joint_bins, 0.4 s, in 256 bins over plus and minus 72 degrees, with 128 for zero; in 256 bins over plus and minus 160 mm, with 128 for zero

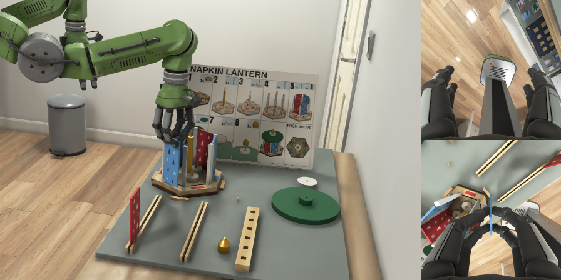R joints 13 -21 65 60 131 132 -75, 456 -289 179, -1 -1 -100, -97 -22 1, 0, tips 18 -7 146, 18 8 146, -18 7 146, -18 -7 147. L joints -6 -50 72 90 121 146 -132, 346 171 221, 0 0 -100, 20 -98 0, 126, tips 18 74 147, 18 -74 147, -18 -74 147, -18 74 147. Torso joints 836. Base. Camera -70 -1344 657, 48 79 -37, 87 -49 7

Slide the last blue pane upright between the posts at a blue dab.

119 129 126 127 129 126 127 0 128 128 128 128 128 128 128 128 128 128 128 128 128 128 128 128 128 128 128 255 128 128 128 128 128 128 128 128 128 128 128 128 128 128 128 128
